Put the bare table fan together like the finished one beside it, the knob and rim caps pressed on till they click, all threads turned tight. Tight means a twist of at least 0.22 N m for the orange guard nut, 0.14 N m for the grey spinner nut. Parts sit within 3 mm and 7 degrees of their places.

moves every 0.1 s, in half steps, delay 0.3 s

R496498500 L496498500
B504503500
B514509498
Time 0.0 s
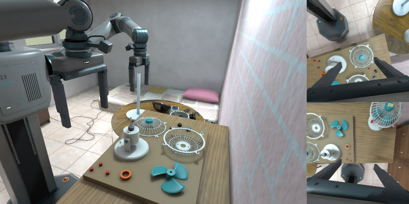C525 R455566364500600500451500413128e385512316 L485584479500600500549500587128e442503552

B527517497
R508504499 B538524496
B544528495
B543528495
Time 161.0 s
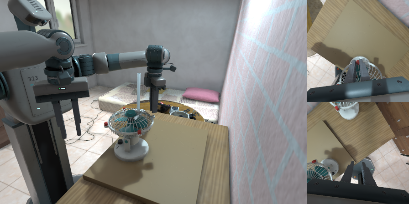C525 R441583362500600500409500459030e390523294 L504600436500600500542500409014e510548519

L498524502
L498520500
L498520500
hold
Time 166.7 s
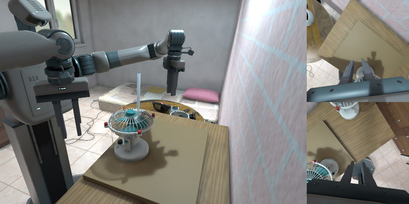C525 R442583362500600500409500459030e390523294 L526583456500600500542500409030e503541535

hold
hold
hold
hold
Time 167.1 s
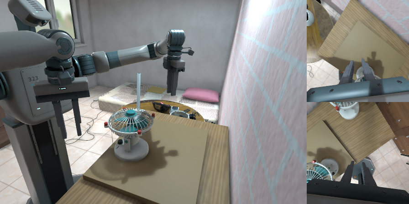C525 R442583362500600500409500459030e390523294 L526583456500600500542500409030e503541535

hold
hold
hold
hold
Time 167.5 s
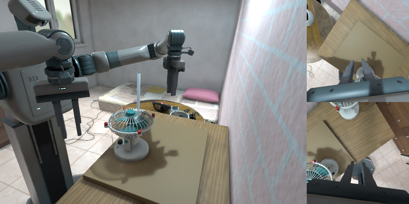C525 R442583362500600500409500459030e390523294 L526583456500600500542500409030e503541535

done
